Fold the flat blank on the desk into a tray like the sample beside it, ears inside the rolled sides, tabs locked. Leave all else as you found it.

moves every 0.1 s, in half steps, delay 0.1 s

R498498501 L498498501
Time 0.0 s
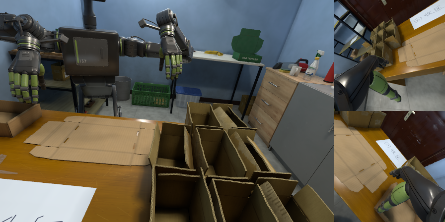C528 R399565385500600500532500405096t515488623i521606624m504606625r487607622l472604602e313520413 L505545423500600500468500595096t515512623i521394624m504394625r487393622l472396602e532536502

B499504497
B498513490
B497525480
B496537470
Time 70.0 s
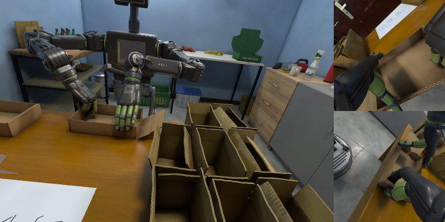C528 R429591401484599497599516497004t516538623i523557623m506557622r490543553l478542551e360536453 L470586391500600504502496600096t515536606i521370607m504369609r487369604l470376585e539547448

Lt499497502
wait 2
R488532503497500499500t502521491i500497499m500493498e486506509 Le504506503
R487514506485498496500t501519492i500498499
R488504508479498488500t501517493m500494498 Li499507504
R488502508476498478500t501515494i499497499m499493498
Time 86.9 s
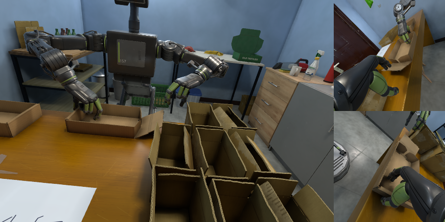C528 R433590400490600500599510496057t515510624i523582625m506583625r490540566l479539560e361536452 L519574407473594479575534557066t515494625i524413625m506413625r490460566l479461560e584551496

Ri500502500 L502554499498486501500
Ri500503500 L497534499498492501500
R495518503 L497512499
Ri500504501
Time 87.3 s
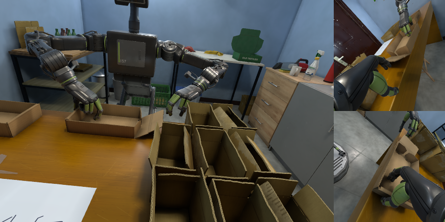C528 R433591400492600500600508496056t515510624i524581625m506582625r490540566l479539560e361537452 L520583407473593476569536562066t515494625i524413625m506413625r490460566l479461560e584552499

Ri500505501m500502501
Rm500503501
Ri501506501
L497500499
L496500495
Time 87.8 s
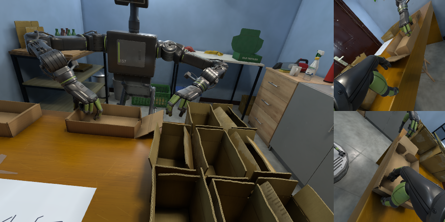C528 R433591400492600500600508496057t515510624i524581625m506583625r490540566l479539560e361537452 L520583407473593476570536562066t515494625i524413625m506413625r490460566l479461560e584552499

Ri500506500 L496500495500498500500
Ri500507500
Rm500503500 L500498500
hold
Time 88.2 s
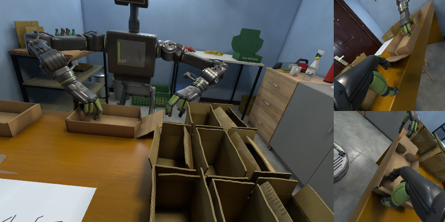C528 R432591400492600500600508496057t515510624i524582625m506584625r490540566l479539560e361537452 L520583406473593476569536563066t515494625i524413625m506413625r490460566l479461560e584552498

Ri500507500 L496498500501502502500t500493499i500506500m500508500
Ri500508501 L481498498503502505500t500489499m500510500
L468496498504504509500t500496500i500506500m500505500
Rm500501501 L464488495503506507500t500496500i500505500m500504500
Rm500499500 L463480491500510504500t500499500i500501500m500501500
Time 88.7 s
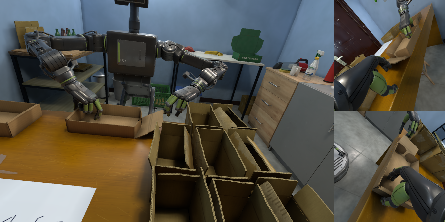C528 R433590400492600500600508496058t515510624i524581626m506585625r490540566l479539560e361537452 L515582406468592478569538562050t515486624i523422625m506421625r490460566l479461560e583554495

Ri501509500m500498500 L456478488495512504500t500487499i500504500m500507499r500500498l500500498
L447480487495516507500t501475495i500509499m500512497r500500497
Ri501510499 L440484486491520513500t500501500i501497500m500499500r499500500l501500500
Ri501511499 L436490486488524517500i502491501r500500502
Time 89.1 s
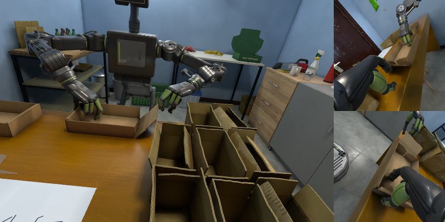C528 R433590400492600500600508496057t515510624i523581626m506584625r490540566l479539560e361537452 L507576404460589477571545553022t516469622i522432624m506431623r490460564l478461558e579558489

L437494488484522519500i502489502r500500502l500500501
L441492493479518521500i501494501e475540481
Ri500510500 L444502498478514524500
Ri500511500 L448510498481512520500
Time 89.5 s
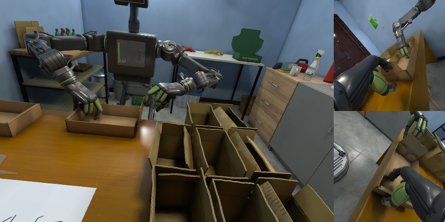C528 R432591400492600500600508496058t515510624i524582625m507584625r490540566l479539560e361537452 L493575402444579474570562535046t515483624i524421626m506423625r490460566l478461559e573567484

L454518496488512508500
Rm500498501 L459520498497512493500
L468518498499512480500
L479516497502512472500
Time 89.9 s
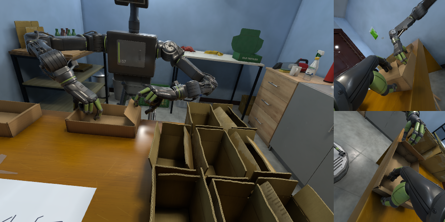C528 R433591400492600500600508497058t515510624i524584625m506583625r490540566l479539560e361537452 L484578401440575473571566524046t515483624i524422625m506423625r490460566l478461559e568571479

L485516496502512468500i500499500
L489516496501510466500i500502500m500501500
Ri501506500 L491514495501510466500i500503500e488464466
L491514495500512467500t500499501i500501500m500499501
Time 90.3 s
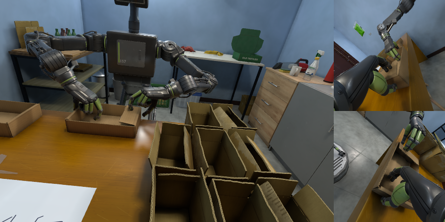C528 R433591400492600500600508497060t515510624i524587625m507583625r490540566l479539560e361537452 L481582401457588479586547518046t515483624i524421626m506423625r490460566l478461559e565565471

Ri501503500 L494514496497512470500t500492499i499503499m500502500r500500499l501500499
Ri500502501m499500500 L494514496495512471500r500500498l501500498
Ri500501501 L494512496497512475500i500502500r500500498
Ri500500501 L495510498497510479500t500498500m500502500r500500498
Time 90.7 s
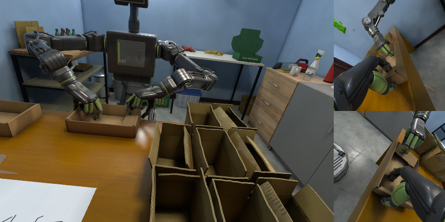C528 R433590400493600500600507496060t515510624i524588626m506583625r490540566l479539560e361537452 L481584400475595480596528509037t515476623i523424625m506424625r490460564l479461558e561560465

Ri500499500 L499510498498508481500l500500499
Ri500498500m501501500 L500510500497508479500
Ri500498500 L500514500494508474500t500497500i500503500m500504500
Ri500497500 L500516500492508470500i500504500
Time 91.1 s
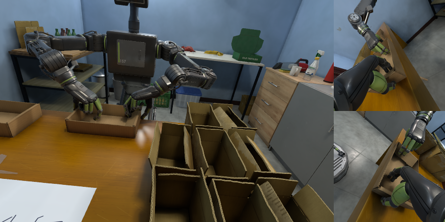C528 R433591400493600500600507496060t515510624i524587625m506583625r490540566l479539560e361537452 L481586399488597478599513502035t516475624i524424625m506425625r490460563l479461557e558557462

Ri500496500 L500516500493504472500t500497500m500504500
L503512501494502478500t500497500i500504500m500503500r500499499
Ri499495501m500501500 L504508500496500487500m500503500
Ri499494501 L505506502499500494500t500497500i500504500m500503500
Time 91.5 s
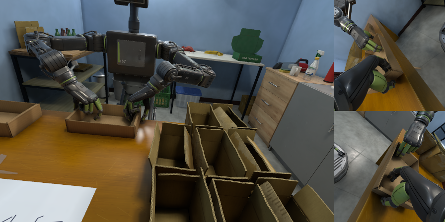C528 R433591399493600500600507496060t515510624i524587625m507583625r490540566l479539560e361537452 L482589399505596474600495499028t516471623i524428625m506430624r490459563l479461557e556555459

Ri499493501 L507506501m500503500
hold
Ri500492500 L509506500502500504500i500504499
Ri500495500 L511506499502500508500
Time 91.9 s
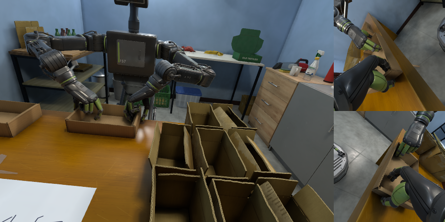C528 R433590400493600500600507496060t515510624i524587626m507584625r490540566l479539560e361537452 L482589399505596474600494498025t516469623i524428626m506429625r490459562l479461557e556555460

Rt500505500i500497500m500498500r500500499l500500499 L511504499502498513500
Rt501510499i499495500m500495499r500500497l500500497 L512502501501498515500
Rt501512499m500494499 L513502500500500518500m500504499
Rt500508500i499495501m500497500r500500497l501500497 L513500500501500520500t500499499e518510518
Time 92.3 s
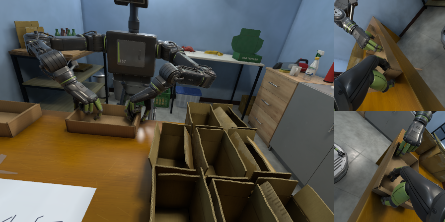C528 R433591400493600500600507496056t515513624i524588625m506580625r490540564l479539558e361537452 L482590399496596474600504499026t516469623i524427625m506429625r490459562l479461557e559558463

Rt500505500r500500497 L511498499501500520500t500497499i499505499m500505499
Rt500503500i500495500m500501500r500500497l500500498 L509496500499498516500t500495498i499507499m500507498l500500499
Ri500494500r500501498l500501498 L506496499500498509500t500495499i499507499
Rt500501500l500501499 L504494498500500504500t500495499m500507498r500500499
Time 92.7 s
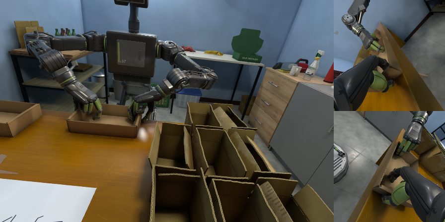C528 R433591399493600500600507496051t515517624i523587625m507579625r490540561l479539555e361537452 L484590399484595474599516499021t516466622i523430625m506431625r490459562l479461556e561560466

Rm500500501r500501501l500500501 Lt500494499i500507499m500507498l500499499
Rt500495500m500503501 Lt500492498i500507499m500508498
Rr499500502l500499502 L502496499499498503500t501490497i499508498
Ri500496500m500502500r500499505l500499504 L504496498499498507500t501489496i499509498m499509497r500500499
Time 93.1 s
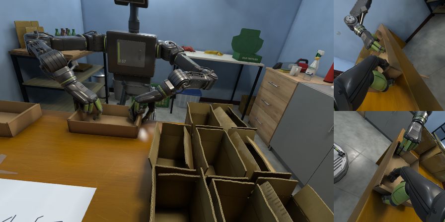C528 R433591399493600500600507496053t515515624i523585625m507580625r490541561l479540555e361537452 L484590399483595475599517499019t516466623i524431625m507432625r490459561l478460555e561560466

Rt500497500i500497501m500504500 L504494500500500513500t501487496i499510498m499510497
Rm500504500r500500502 L504494500501500515500l500500499
Rt500498500m500504500r500500501 L504494498500500513500t501486495i498511497m500511496r499500499
Ri500496501 Lt502484494i498512496m500513495
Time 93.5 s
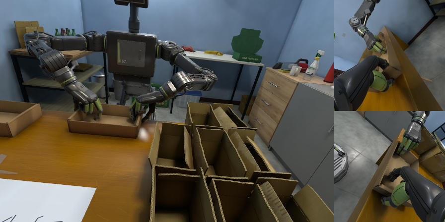C528 R433591399493600500600507496058t515511624i524585625m507584625r490540565l478539559e361537452 L484590399475594475597525499018t516465623i524432626m506432626r490459560l478460555e562563468

Rm500499500
Rm500499500 L502492499499498503500t502482494i499513497m499514495r500499499l501500499
Lt502481493
Ri500495500 Lt502480492i498514496m499515494r500499499
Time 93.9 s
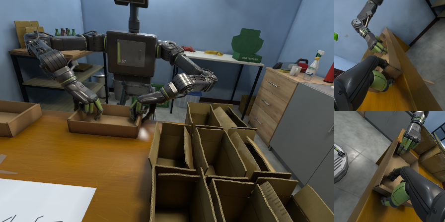C528 R433590399493600500600507496059t515510624i524585626m507584625r490540566l478539559e361537452 L484590399474593475596527499017t516464623i524432626m507433626r490459559l478460554e563563468

hold
Lt503479491i498515495m499516493r500500499
Lt503478490l500499499
Ri500495500 Lt503477490i498516495m498517493
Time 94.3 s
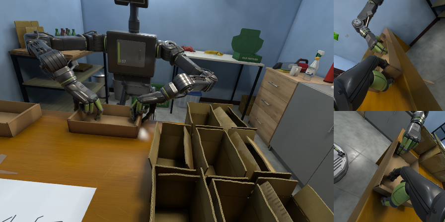C528 R433591399493600500600507496059t515510624i524584625m507584625r490540566l478539559e361537452 L484590399474593475596527499014t516463622i524434625m507434625r490458559l479459553e563563468

Ri500494500 Lt503475489i498515495m498517492r500499499
Lt503474489i498514496m499516493
Lt504473487i498514496m499516493l500500499
Lt504471486m499516493r500500499
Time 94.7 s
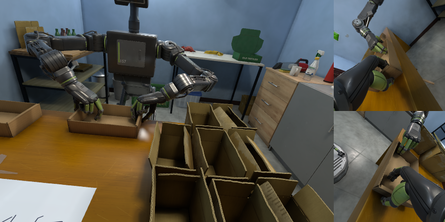C528 R433591399493600500600507496058t515510624i524584625m507583625r490540566l478539559e361537452 L484590399474593475596527499010t516462623i523438625m506438625r490457558l478459553e563563468

Lt504470485i498514495m499516493
Ri501494501 L498496501499500498500t504468484i498514495m500516492r500500498
Rm500500501 L494496501500500487500t505467483i498514495m500516492
L492498502500500473500t505467482m499516492
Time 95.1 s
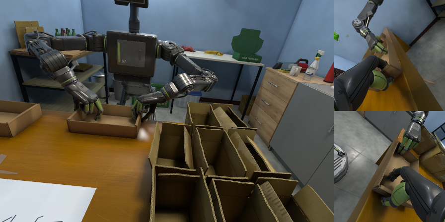C528 R433591399493600500600507496057t515510624i524582625m507584625r490540566l478539559e361537452 L484590399475593474597525498004t516460622i523442624m506441624r490457558l478459552e562562467

R493518503501498506500i500498500 L490500503501500464500
Ri500501500m500501500 L492500502500498467500t504468482i498514494l500499499
Ri500502500 L497500499500498487500
Ri499503500 L502498499501498511500
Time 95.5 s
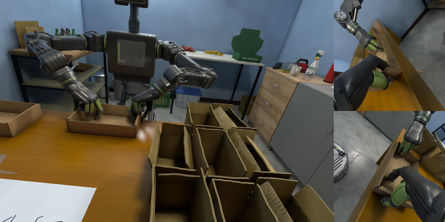C528 R433591399492600500600508497056t515510624i524579625m506583625r490540566l478539559e361537452 L484590399496597474600503499003t516460623i522442624m504442624r490457556l478458551e559557462

Ri499504501 L504498500501500521500
Ri499504501 L504498500500500522500
Ri499505501 L504496500500498522500
Ri499506501 L504494500500498522500
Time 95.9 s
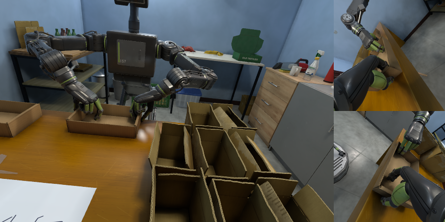C528 R433591400492600500600508497056t515510624i524579625m506584625r490540566l478539559e361537452 L484590399483595474598517499003t516460623i522442624m504441625r490457556l478458551e562561466

Ri499507501m500500501 L502494499501500515500
Le504500505
Ri500508500 L500494500
Ri500509500
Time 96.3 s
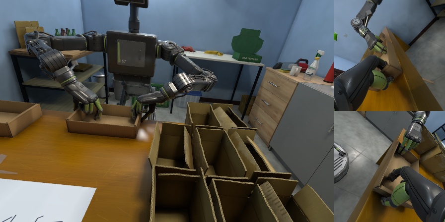C528 R433590400492600500600508497056t515510624i524579626m506584625r490540566l478539559e361537452 L484590399475593475597525498004t515460623i522442624m504441625r490457557l478458551e562562468

Ri500510499
hold
R495518504i500510500 L501494502
L502492504
